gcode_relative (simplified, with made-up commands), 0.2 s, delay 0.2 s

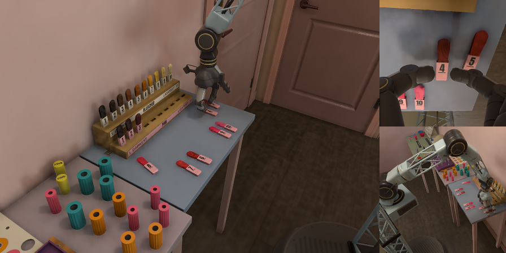R 672 -286 834, -8 -2 -100, -33 -94 4, 23, tips 0 -24 158, 30 125 157, 0 22 160, -30 124 157. Camera 582 703 1464, 13 -79 -60, -98 -19 5

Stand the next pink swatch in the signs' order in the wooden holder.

G91 G1 X-0.4 Y0.0 Z-2.5 A0.0 B0.0 C0.0 S23.1
